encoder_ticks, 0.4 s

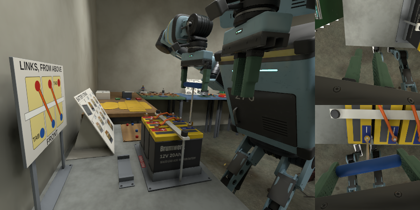R joints 145 28 -95 117 115 -87 82, 383 -76 324, 0 0 -100, 8 -100 0, 99. L joints 135 40 -88 105 107 -99 47, 471 176 334, -1 0 -100, -34 -94 1, 20. Torso joints 396. Base. Camera 751 364 352, -44 -88 -19, -90 44 5
3695,2366,968,3378,3357,1062,2986,99,3585,2504,1051,3246,3266,918,2582,20,396,0,0,2048

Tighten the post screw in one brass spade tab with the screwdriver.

3640,2367,1030,3379,3328,1012,2419,89,3585,2504,1051,3247,3266,918,2582,20,395,0,0,2048
